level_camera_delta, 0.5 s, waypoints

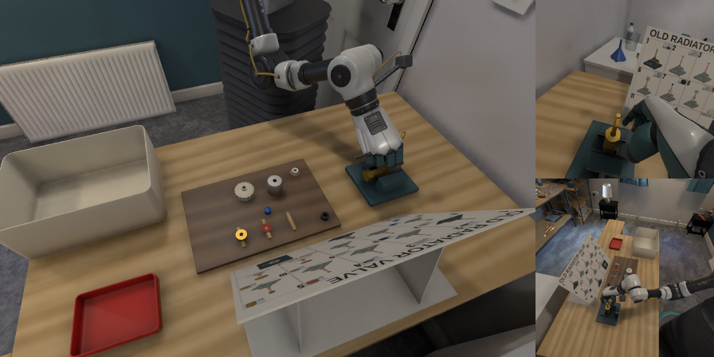R 278 476 427, 40 91 6, 21 -3 -98, 18, tips 12 24 124, 15 70 125, 6 43 74, -10 40 66, -21 39 59. Base. Camera 584, -1 79 61, 100 1 0

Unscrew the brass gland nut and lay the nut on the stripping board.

R499500507500500500493t506507499i500500500m500500500r500500500l500500501 B500500500
